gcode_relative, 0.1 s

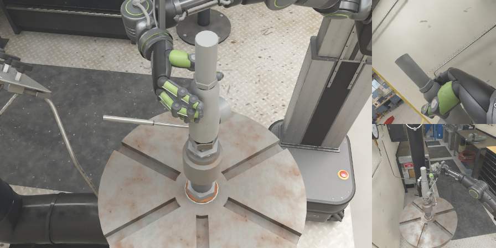R 517 -450 386, 30 95 -11, 95 -30 0, 61, tips 16 12 113, 25 88 113, 6 88 114, -11 89 112, -28 87 96. Camera 911 -417 868, -56 -9 -83, -14 99 -2

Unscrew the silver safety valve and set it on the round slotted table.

G91 G1 X0.3 Y-0.1 Z0.0 A0.0 B0.0 C-1.5 S60.4
